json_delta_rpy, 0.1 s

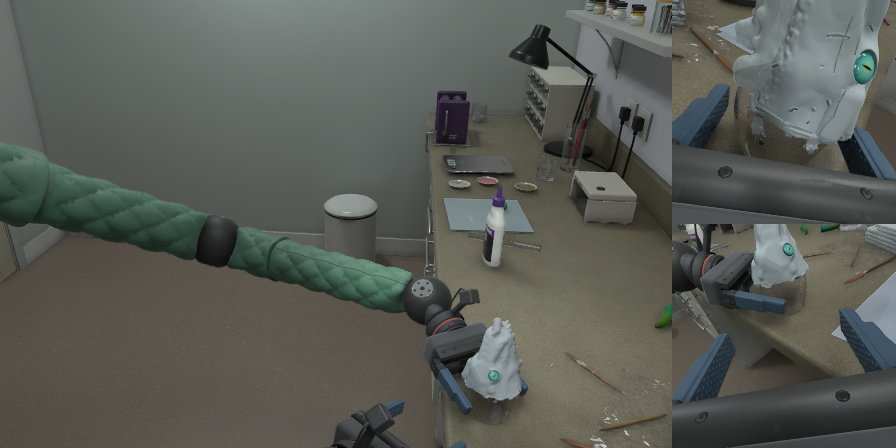R 861 374 73, 33 92 -20, 94 -34 0, 96. L 919 524 36, 75 -61 -26, -63 -78 -1, 94. Camera 1027 -188 650, -43 80 -43, 88 47 0

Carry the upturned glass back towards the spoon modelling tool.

{"left": {"position": {"x": 0.1, "y": -0.5, "z": 0.0}}}
